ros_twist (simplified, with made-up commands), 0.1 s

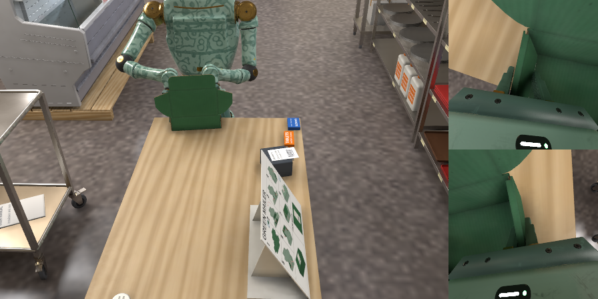R 504 -120 28, 48 4 -88, 11 -99 1, 9. L 481 108 40, 49 19 -85, 12 -98 -16, 38. Base. Camera 2354 297 1176, -81 -7 -58, -6 100 -4

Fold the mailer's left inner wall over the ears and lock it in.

right_twist: {linear: {x: 0.000, y: 0.000, z: 0.000}, angular: {x: 0.00, y: 0.00, z: 0.00}}
right_gripper: {position: 0.004}
left_twist: {linear: {x: 0.002, y: 0.001, z: 0.008}, angular: {x: -0.19, y: -0.03, z: -0.01}}
left_gripper: {position: 0.000}
cmd_vel: {linear: {x: 0.000, y: 0.000}, angular: {z: 0.00}}
